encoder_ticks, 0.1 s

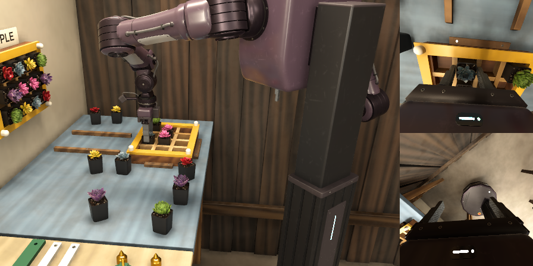R joints -29 6 10 141 24 -114 41, 277 -304 972, 0 0 -100, -93 -36 0, 110. L joints 75 38 -102 80 -66 -8 1, 503 214 862, 0 0 -100, 76 -65 0, 51. Torso joints 831. Base. Camera -611 787 1411, 74 -54 -40, -58 -81 2
1714,2115,2159,3648,2325,751,2510,110,2898,2476,884,2954,1292,1958,2059,51,831,0,0,2048

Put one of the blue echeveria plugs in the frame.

1714,2115,2159,3649,2325,751,2510,110,2899,2478,885,2957,1290,1957,2061,51,831,0,0,2048
